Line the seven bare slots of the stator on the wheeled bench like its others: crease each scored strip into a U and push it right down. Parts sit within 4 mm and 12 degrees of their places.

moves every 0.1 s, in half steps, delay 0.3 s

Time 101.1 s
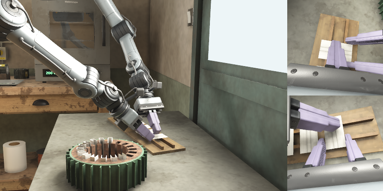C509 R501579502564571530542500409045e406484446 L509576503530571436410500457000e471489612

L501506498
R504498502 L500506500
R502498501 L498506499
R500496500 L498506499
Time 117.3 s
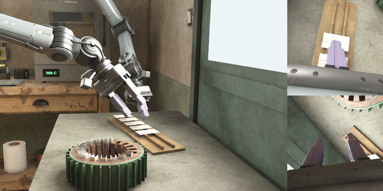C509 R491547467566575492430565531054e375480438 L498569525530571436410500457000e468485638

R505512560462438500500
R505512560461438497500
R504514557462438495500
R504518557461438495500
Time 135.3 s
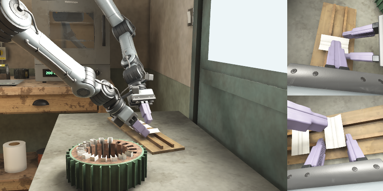C509 R497579513564570530542500409048e408485448 L501571518529571436409500458000e470487631

R501500498 L512516475
L510518474
L508520484501500498500
L503518493
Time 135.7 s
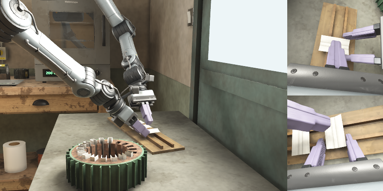C509 R497579513564570530542500409048e408485448 L502572517529571436409500458000e470487630

L503516495
L502514496
L500512500
hold
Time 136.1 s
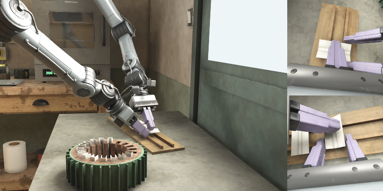C509 R497579513564570530542500409048e408485448 L504576513530571436409500458000e469488623

hold
R500500500500500500494
hold
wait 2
R499500502500500500494
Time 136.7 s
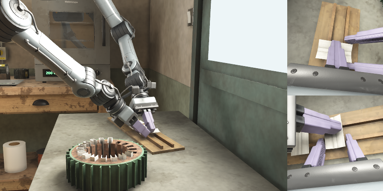C509 R497579513564570530542500409048e408485448 L504578513530570436409500458000e469489622

hold
R499500502500500500494
hold
R498500499499500502495
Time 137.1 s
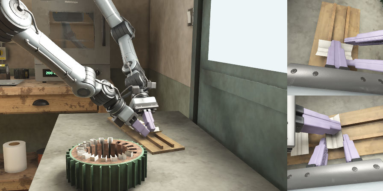C509 R497579513564570530542500409036e408485448 L504578513530570436409500458000e469489622

hold
R498500499
R498496499
R498492499
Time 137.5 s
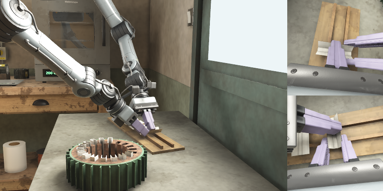C509 R497579513564571530542500409029e408485448 L504578513530570436409500458000e469489622

R500490500
hold
R502492501502500496500
R502496501
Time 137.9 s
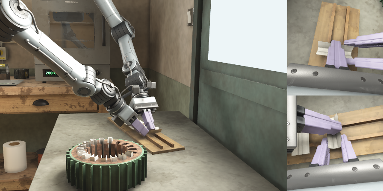C509 R497579513563572529542500409029e409485448 L504577513530570435409500458000e469489622

R500500500
R500502500
R500506500
hold
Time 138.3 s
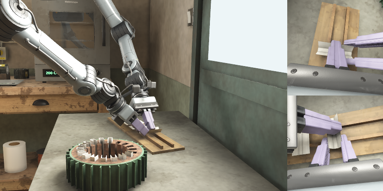C509 R497578513563572530542500409029e409484448 L504577513530570435409500458000e469489622

R500506500
hold
hold
R500504500 L499496502
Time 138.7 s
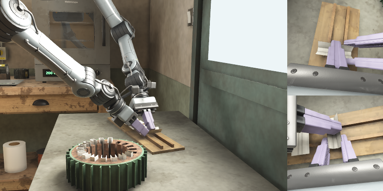C509 R497579513564570530542500409029e408485448 L504577513530570436409500458000e469489622

R500502500499500502494 L499484502
L498470504
R500502500500502500494 L499464506
L494472517
L485482533
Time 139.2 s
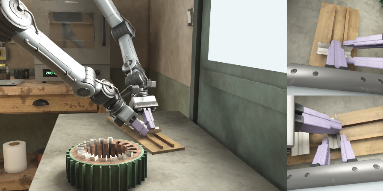C509 R497579513564571530543500409026e408485448 L504576513530571436409500458000e469489623

R498502499499500502494 L474488554
L467492571
R499500502500500500495 L465496579
L464500576
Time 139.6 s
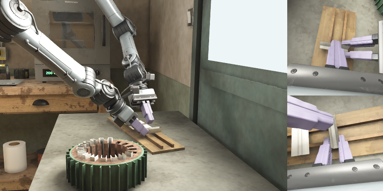C509 R497579513565570530542500409020e408485449 L502570517530571436409501458000e470486630

R500502500500500500497 L471500561
L480500542
R501502498500500500497 L492500521
hold
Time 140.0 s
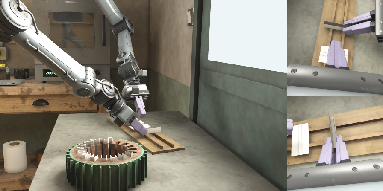C509 R497579513564571530542500409010e408485448 L494569534530571436409501458000e467483646

hold
hold
hold
R501486498
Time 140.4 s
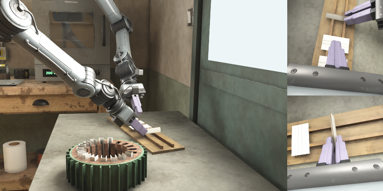C509 R497579513564571530542500409009e408485449 L492569539530571436409501458000e465481650

R498466495500502500500
R497436483507512503500
R493420472518524509500 L498500499
R489422462529538514500
R488436455536550517500
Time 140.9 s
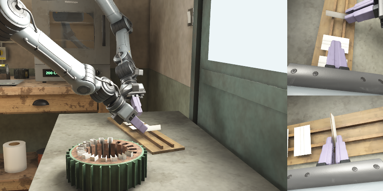C509 R497575513564571530541500409009e408484446 L492569539530571436409501458000e465481650

R487450452541556517500
R487460452543558516500
R488466450542558513500
R486470449542558513500
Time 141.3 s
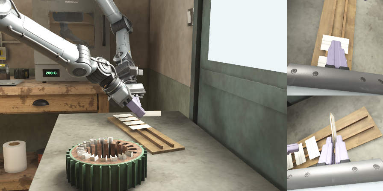C509 R495559504565572525513522403009e399478437 L492569539530571436409500458000e465481650

R486476449542560513500
R487480447543560512500
R486482449544558510500
R487484447545558508500
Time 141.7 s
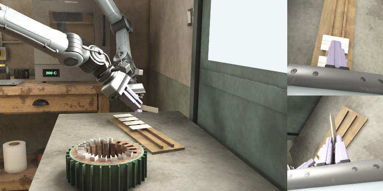C509 R492551493567572519469551420009e389475432 L492569539530571436409500458000e465481650

R487486447543558507500
R487488447543560507500
R486490449544560505500
R487492447545558503500
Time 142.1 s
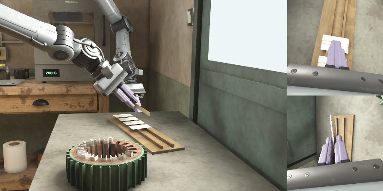C509 R489547482568572513436567463009e381472430 L492569539530571436409500458000e465481650

R485494447545558503500
R485496447543560503500
R487498447544558501500
R485500447545558499500
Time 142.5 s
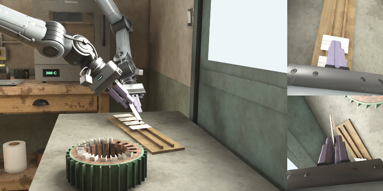C509 R486544470569572506428567518009e374470428 L492569539530571436409500458000e465481650

R484500444543560498500e478488496
R485502447544558496500
R486506445545558495500
R484510444545558495500
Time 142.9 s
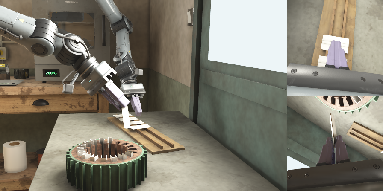C509 R483544458569572500447551567009e368467428 L492569539530571436409501458000e465481650

R485512447543556494500
R486512449538550494500
R489512462529536494500
R493510477518524495500
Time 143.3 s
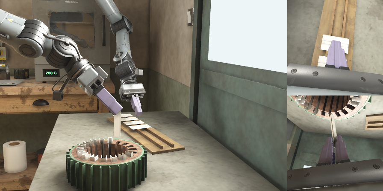C509 R480545446570571493486524596009e363466428 L492569539530571436409500458000e465481650

R498506490507512499500
hold
R501500498500500500500
hold
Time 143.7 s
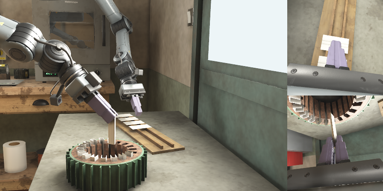C509 R478547437570570488515501599009e360467430 L492569539530571436409500458000e465481650

R500500500501500498500
R514500498499500488500
R529500494497500479500
R536502495495500473500
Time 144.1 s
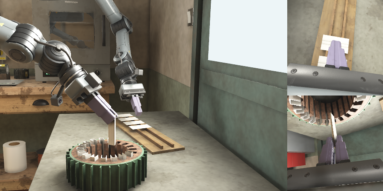C509 R478548437570571488517500599009e360467430 L492569539530571436409501458000e465481650

R534506494495500473500
R524508496497500479500
R517510497496500485500
R510512498498500490500
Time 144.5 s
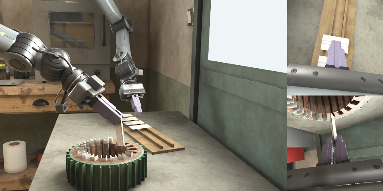C509 R483548436579560487517500599009e360472434 L492569539530571436409501458000e465481650

R503512499498500495500
R498510499499500497500
R497508501
R497508501
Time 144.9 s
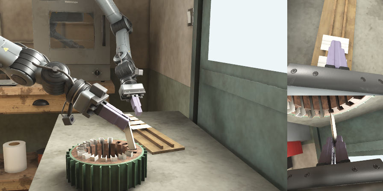C509 R487550435586550486516499599009e362478439 L492569539530571436409501458000e465481650

R497508501
R500510500501500507500
R505512498502500514500
R511512496503500517500
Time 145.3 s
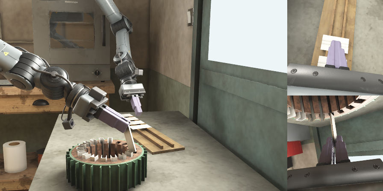C509 R487552435586548486516500599009e362479440 L492569539530571436409501458000e465481650

R512516497504500520500
R512524499503500517500
R512526499502500514500
R509526500503500512500
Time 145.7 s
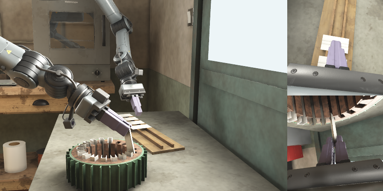C509 R488555435582556487516500599009e364479439 L492569539530571436409501458000e465481650

R507524499502500510500
R505520498501500507500
R504514500500500504500
R503508499
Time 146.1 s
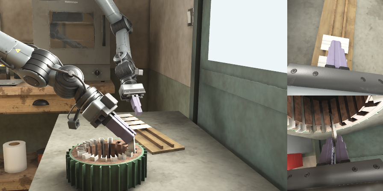C509 R490560435575565488516499599009e370480439 L492569539530571436409501458000e465481650

hold
hold
R500500500500500500504
hold
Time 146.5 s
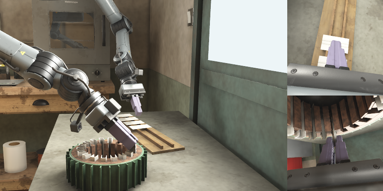C509 R491564434572568488516500599009e373482440 L492569539530571436409501458000e465481650

hold
hold
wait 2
R500496500
R503486499500500504500
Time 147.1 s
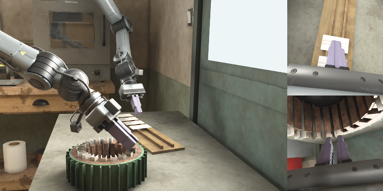C509 R491564434572568488516500599013e373482440 L492569539530571436409501458000e465481650

R504474497501500507496
R505468498502500505500e503482479
R504472500
R504482500500500500497
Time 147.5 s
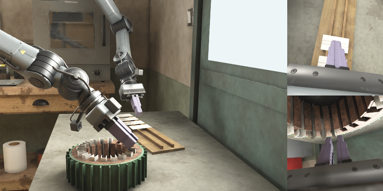C509 R491562435572569488516500599013e373481439 L491569539530571436409501458000e465481650

R504494500500500500500
R504502502500500500497
R502508501
R500516500
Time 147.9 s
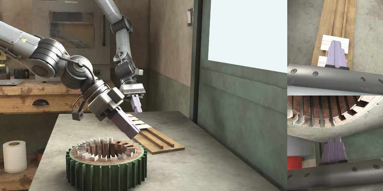C509 R492556434570570489517500599003e373478436 L492569539530571436409501458000e465481650

R500524500
R502526501
R500524500
R500516500
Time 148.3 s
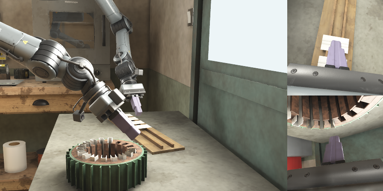C509 R493558434570571489516500599000e374479437 L492569539530571436409501458000e465481650

R500510500
R503506499
R501504498500500500510
R500502500499500502508
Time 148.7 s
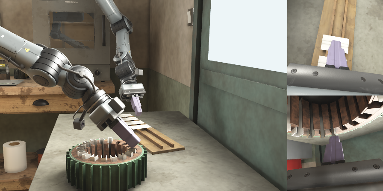C509 R493563434570571489516500599000e375481439 L492569539530571436409501458000e465481650

hold
hold
R500502500
hold
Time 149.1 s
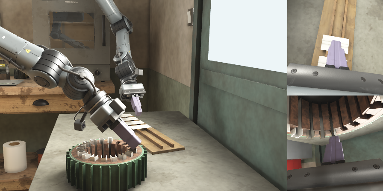C509 R494564434570571488516500599000e376481439 L492569539530571436409501458000e465481650

hold
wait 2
R499486502
R497468507498496499500
R493452523486480502500
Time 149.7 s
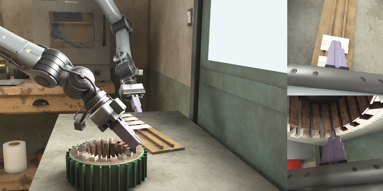C509 R493564434570571488516500599003e376481439 L492569539530571436409501458000e465481650

R491444542472464507540
R493450557462452506540
R494462564457444506540
R494474568457442506540
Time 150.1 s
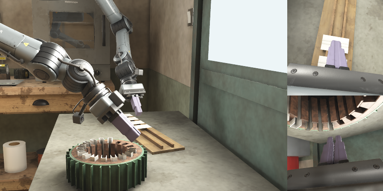C509 R493557437570571490510505599006e373478436 L492569539530571436409500458000e465481650

R496482569456442504539
R497488572456442504500
R495492571456442504500
R498494570455442501500
